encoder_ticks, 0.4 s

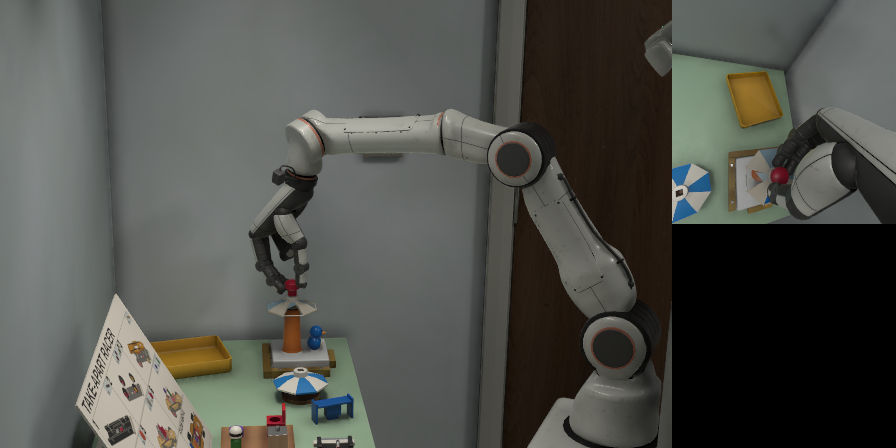R joints 2 26 70 -25 80 -16, 701 -1 935, -35 5 -93, 93 -13 -36, 22, tips 22 43 176, 34 86 178, 8 87 178, -14 60 80, -31 60 72. Torso joints 345. Camera -198 1708 1581, 41 -87 -26, -90 -43 1
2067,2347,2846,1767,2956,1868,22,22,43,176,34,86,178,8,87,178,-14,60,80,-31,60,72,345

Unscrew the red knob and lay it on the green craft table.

2091,2381,2795,1884,3008,1388,7,23,62,171,32,78,175,9,78,174,-14,60,80,-31,59,72,345
